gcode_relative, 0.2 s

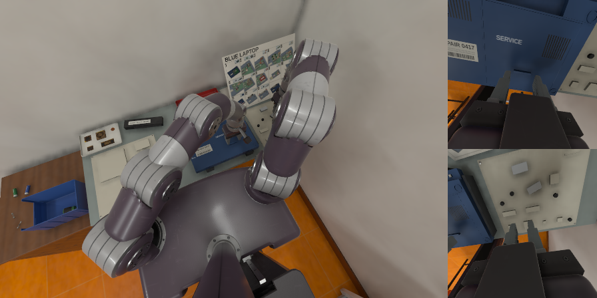R 371 -477 146, 0 0 -100, 0 -100 0, 24. L 338 -223 99, 0 0 -100, 1 -100 0, 49. Base. Camera -4 -27 866, 37 -16 -91, -40 -92 0

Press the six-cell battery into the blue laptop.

T1 G91 G1 X-3.6 Y0.0 Z1.4 A0.0 B-0.2 C0.0 S23.6
T2 G91 G1 X-3.7 Y0.0 Z1.4 A0.0 B-0.2 C0.0 S48.9
M100 (base) 17.9 0.0 0.1
